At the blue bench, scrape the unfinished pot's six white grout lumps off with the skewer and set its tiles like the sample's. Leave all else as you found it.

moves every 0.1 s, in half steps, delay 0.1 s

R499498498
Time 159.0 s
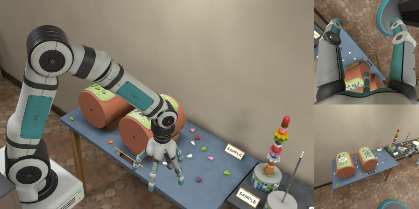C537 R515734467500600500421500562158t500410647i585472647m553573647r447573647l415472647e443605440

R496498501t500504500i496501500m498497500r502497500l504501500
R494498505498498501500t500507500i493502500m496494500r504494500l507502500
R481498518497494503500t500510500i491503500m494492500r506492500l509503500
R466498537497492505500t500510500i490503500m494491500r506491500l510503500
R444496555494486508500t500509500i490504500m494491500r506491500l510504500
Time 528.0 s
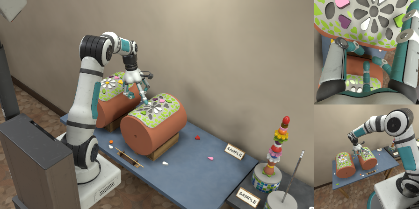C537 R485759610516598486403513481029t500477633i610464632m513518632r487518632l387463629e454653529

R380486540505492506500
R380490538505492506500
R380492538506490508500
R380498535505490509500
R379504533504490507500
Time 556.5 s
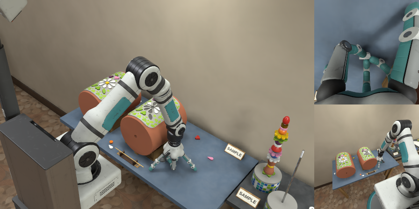C537 R535823554500600500497500600013t500486632i606465635m509513632r492511632l393465634e497671523

Ri494502504r503496498l506502505
R500496497t500506496i494502504m498495497l506502504
R500488497
R506466498497502500500i494502504r503496497
R512440495496506501500t500504498i495502503m498497498r502497498l504501503
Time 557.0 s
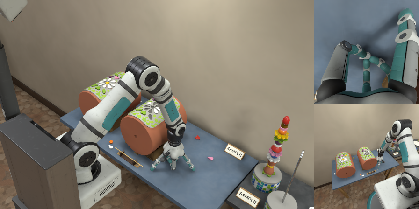C537 R535822554500600500497500600012t500486632i599468640m509512633r492511633l401468640e496670522

R517412496496508501500l504502503
R517394496494508502500l503501502
R511382504493506501500t500504497i498501501m498496497r502497497l498500499
R502380514492502499500t500505496i497501501l498499499
R486384527490496498500m498495497r502496497
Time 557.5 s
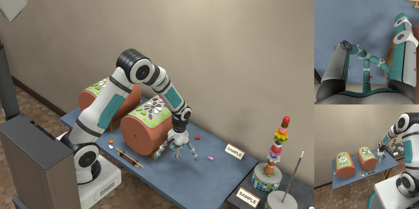C537 R538799554499600495503505600012t500486633i594470643m509512633r492511633l404469643e488658515

R471390537490494498500i497501501l498499499
R459398550492494496500r503496497
R448408559492494496500i498500501
R440422568493498495500
R435434575496502493500
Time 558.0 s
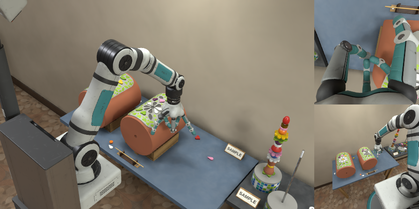C537 R530770565503599487499513599012t500486633i590471645m509512633r492511633l402468641e473648512

R428450579498504491500
R422464581498504488500
R422482581498502488500
R424496577498502488500t500504497m498496498r501497498
R433504564499502490500i501500500
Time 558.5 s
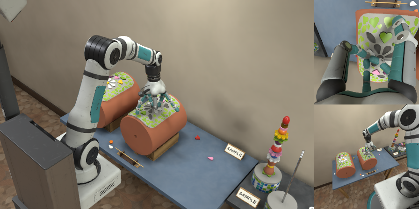C537 R510758586512598484503516599012t500486633i589471645m509512633r492511633l402468641e462648517

R447504549501502492500m498496497
R469502528502500496500i501500499l498499498
R485500513502500499500
R494500502502500499500
R499498498
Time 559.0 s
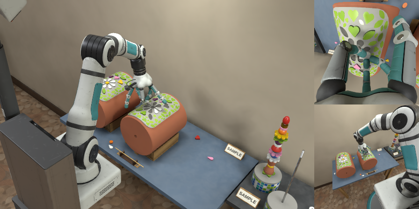C537 R499759598518597483505516599012t500486633i590471645m509512633r492511633l403468642e458650524

hold
hold
hold
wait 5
R502502496
R504508492
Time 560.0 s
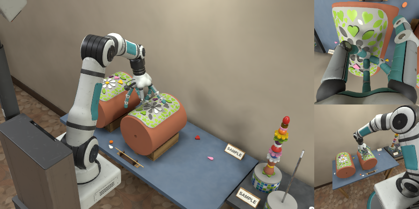C537 R498759599519597484505516599012t500486633i590471644m509512633r492511633l405469643e458650524

R505514491501502502500
R506516492
R505516493
R503514495
R502510496
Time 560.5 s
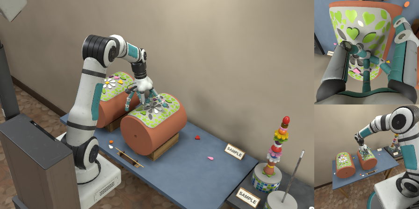C537 R500764597518597484506515599012t500486633i590471644m509512633r492511633l405469643e459651524

R502506496
R499502496r502498498
R497502497t500505496
R499502498i500500501r503498498
R501502502t500506495i499500501m497495496r503497497l496499497
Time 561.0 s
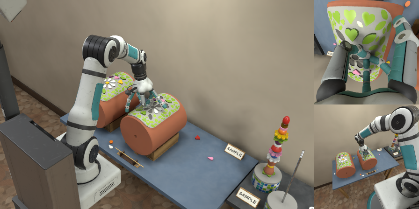C537 R500765597518597484506515599012t500486633i590471644m509512633r492511633l405469643e459651525

R504500499
R505500496r503498498
R501498494
R499498493
R499500496t500505497m497496497
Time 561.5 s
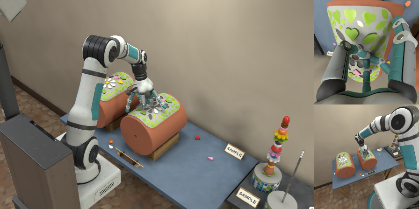C537 R500765597518597484506515599013t500486632i590471645m510512633r492511633l405469643e459651525

R499500498t500504497m497497497r502498499
Rt500505497m497496497
Rt500505496r502498498
Rt500506496m496496496r503497498
hold
Rt500505497m497497497r502498499l496499497
Rt500502499m499499499r501499500l499500499
R499496498t500499500m501500500r500501500l499500500
R499492498m501501500
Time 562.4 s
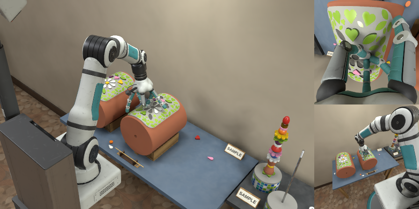C537 R500765597518597484506515599013t500486633i590471645m510512633r492511633l407470644e459651525

R497488500t500498500r499501500
R499488498t500497500i505498497m501503500r498503500l495498497
Rt500497500i513496492r497503500l490497493
Ri513496492l488496491
Ri513496492l492497494
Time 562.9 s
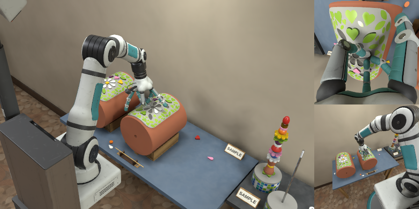C537 R500763597518597484506515599019t500483633i596468641m511514633r490514633l400468640e459651524

Rt500502500i514496489m499499500r501498500l489496491
R500496497502502499500t500505500m497496500r503496500
Rt500505500i507498494
Rt500505500m497496500r503496500
R502500496t500505500m497496500r503496500
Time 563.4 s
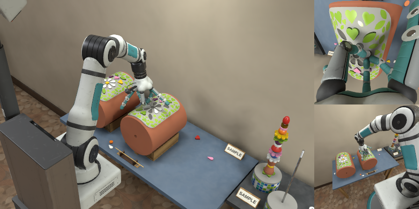C537 R500763597518597484507515599013t500486633i612464630m509512633r492512633l390464631e459651524

R503506495t500505500m497496500r503496500
R503510495t500505500m497496500r503496500
R503512495t500505500m496496500r504495501
R502514493t500504500m495496501r505495502
Rt500501499m498500499r502500499
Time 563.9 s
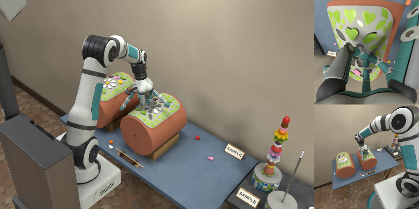C537 R500765597519597485507514599000t500494633i613463629m507506633r494505633l389464631e459651524

Rt500509493i497501503m493494493r507494493l500500499
R501512492t500517485i494502505m489488486r511488486l502501502
Rt500521480i494502505m486484482r514484482l505502504
Rt500519481i495501504r514485483
R501504492t500510488i500500501m491491489r509492489l501501501
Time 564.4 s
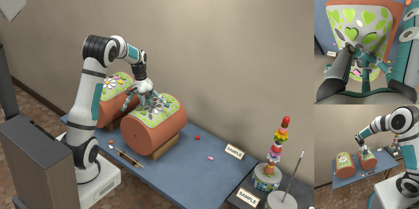C537 R500765597519597485507514599000t500496632i608465634m506505632r494504632l393465635e459651525

R499500493t500494497i503499497m501504497r500504497l496499496
R501486494500504500500t500484501i506498495m507513501r493514501l493498494
R503470497504512502500t500483502m508514502
R513460497512532505500t500486503
R525462492518552509500r497505501
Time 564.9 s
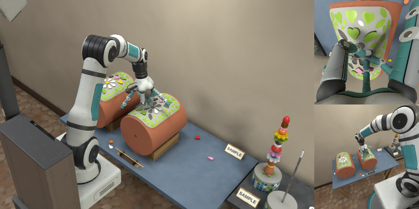C537 R501761597517598485513512598022t500481632i613463629m511515632r489515632l388464630e459650523

R534462490520560512500m501502500
R534462490520558512500
R526468491517550511500
R519476492513540510500
R513484494508524504500
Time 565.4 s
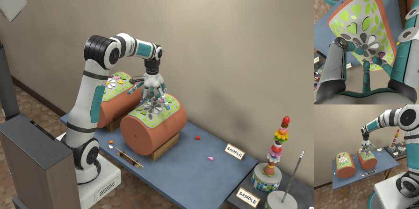C537 R508753596502600498559501581030t500477632i613463629m513519633r487518633l388464630e462647516

R507492496504512502500
hold
R500498497
hold
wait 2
B501499500
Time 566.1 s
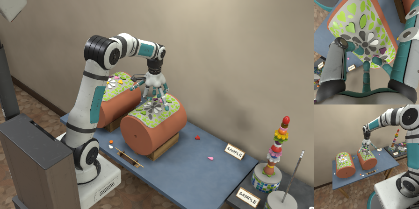C537 R509751595500600500566500575030t500477632i613463629m513519633r487518633l388464630e463646514

B505492501
B513480502
B521469502
B523465502
B519471502
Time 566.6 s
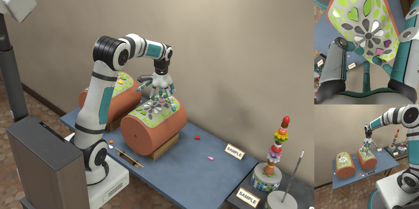C537 R520751594500600500565500576030t500477632i613463629m513519633r487518633l388464630e471646513

B510485501
hold
hold
hold
hold
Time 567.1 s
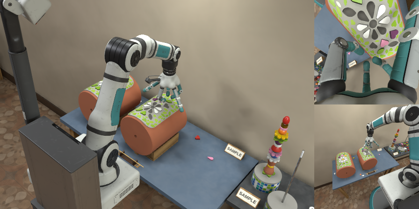C537 R525751594501600500565500576030t500477633i613463629m513519633r487518633l388464630e480646512

hold
hold
hold
hold
R500498497
hold
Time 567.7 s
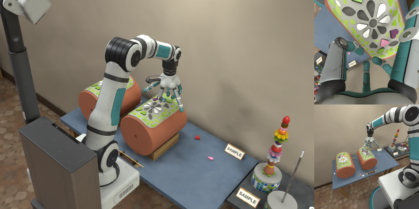C537 R526751594500600500565500576030t500477632i613463629m513519633r487518633l388464630e480646512

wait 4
Ri504499496l498499498
Ri495502504l507502506
Ri484505513l516505513
Ri484505513
Ri483505512l517505511
Ri482506510l518506510
Ri482506509l518506509
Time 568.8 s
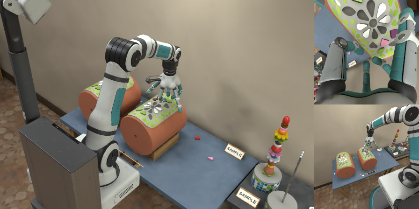C537 R526751594500600500565500576030t500477633i599468640m513519633r487518633l402468641e480646512

Ri481506508l519506508
Ri481506506l519506506
Ri481506505l520506505
Ri485505503l520506504
Ri487504502l520506502
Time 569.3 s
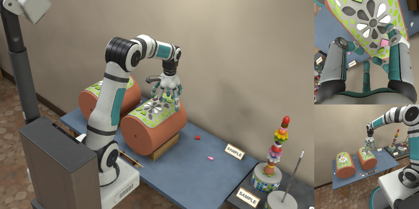C537 R526751594500600500565500576030t500477633i571477652m513519633r487518633l430477653e480646512

Ri491503500l520507501
Ri493502500l520507500
Ri494502499l520507498
R502498496i494502499l519506497
Ri494502499l519506496
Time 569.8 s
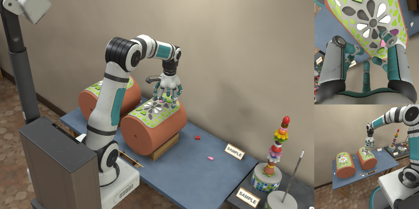C537 R526751594500600500565500576030t500477633i557481653m513519633r487518633l459487655e480646512

Ri494502498l519506494
Ri494502498l518506493
Ri494502498l518506492
Ri494502498l510503498
Ri494502498l516505490
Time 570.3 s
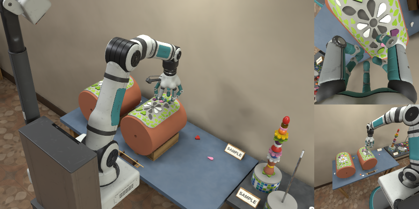C537 R526751593500600500565500576030t500477633i547485651m513519633r487518633l486495647e480646512

Ri495502497l515505489
Ri495502497l512504491
Rl507502495
Rl503501498
hold
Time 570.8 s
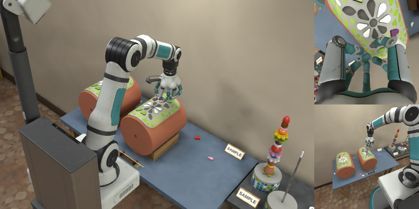C537 R526751593500600500565500576030t500477633i539487647m513519633r487518633l504501636e480646512

hold
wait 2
R498498501500496500500
R496500508502492499500
R495502525503480500500
R492506543504464499500
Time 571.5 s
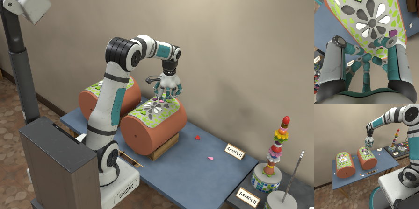C537 R526751595501600501561499579030t500477633i539488647m513519633r487518633l505502635e480647513

R489510564505448496500
R485512578506438495500
R480514585508432494500
R478516586508430494500
R477516587508428491500
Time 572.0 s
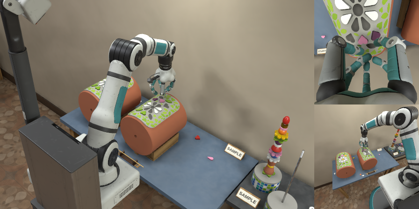C537 R521755615503600506512494599030t500477633i539488647m513519633r487518633l505502635e482653523

R478516589509428489500
R477516587508430488500
R477518585507430486500
R477518585508430485500
R478520586509430482500
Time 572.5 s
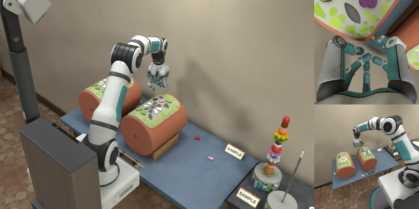C537 R515760640506599515448490585030t500477633i539488647m513519633r487518633l505502635e481664537

R483526582507430481500
R486534577505430481500
R500550565503432482500
R513568549500438484500
R534584516496452493500
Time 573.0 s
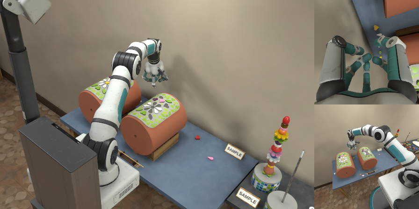C537 R512771661510597523407500536030t500477633i539488647m513519633r487518633l505502635e480680550

R551594483493470501500
R560592460491486505500
R560584450491494508500
R560574447494498508500
R559570448495498507500
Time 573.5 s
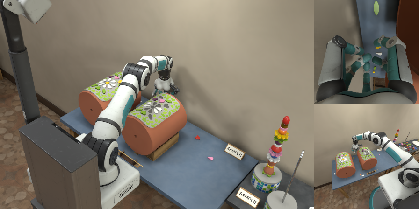C537 R526795655503598517401500516030t500477633i539488647m513519633r487518633l505502635e489696555

R557564450497496505500
R554560452497494505500
R545548457497494503500
R533536467498494501500
R519520479
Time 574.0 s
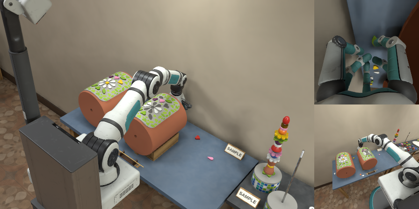C537 R540811643498599514401496512030t500477633i539488647m513519633r487518633l505502635e499703553

R511510488
R503500495500500500500
hold
hold
hold
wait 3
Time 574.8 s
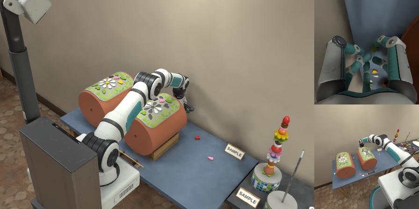C537 R542814641497599514401496511030t500477633i539488647m513519633r487518633l505502635e501705552

R500504497
R502510496
R502516496
R500516497
R499512498
R498506501
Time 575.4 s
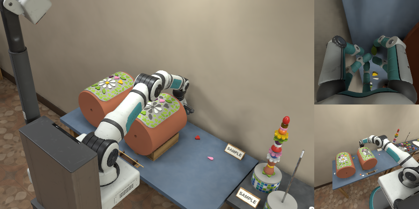C537 R542817641497599514401496511030t500477633i539488647m513519633r487518633l505502635e501707553

R496502501
R490500506
R480498514
R471498522
R468496527
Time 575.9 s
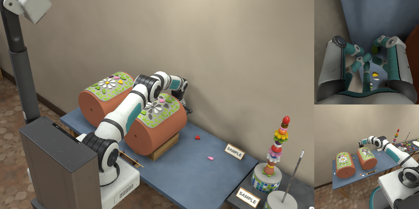C537 R539818643497599514401496511030t500477633i539488647m513519633r487518633l505502635e500709554

R465496530
R463498528
R465498527500500500500
R465498527
R468498524
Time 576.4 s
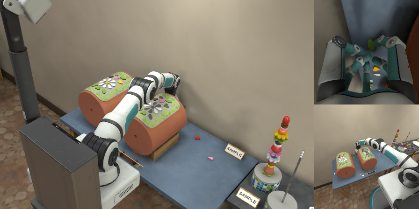C537 R530818651497599513401496511030t500477633i539488647m513519633r487518633l505502635e495715557

R477496519
R486496509
R496492501
R503488495
R508480491
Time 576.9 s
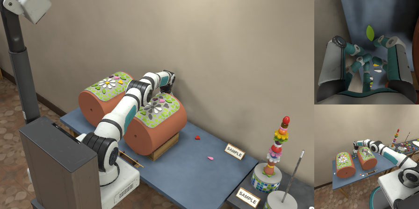C537 R525818656497599513401496511030t500477633i539488647m513519633r487518633l505502635e492719558

R509474489
R508478491
R505486493
R501492494
hold
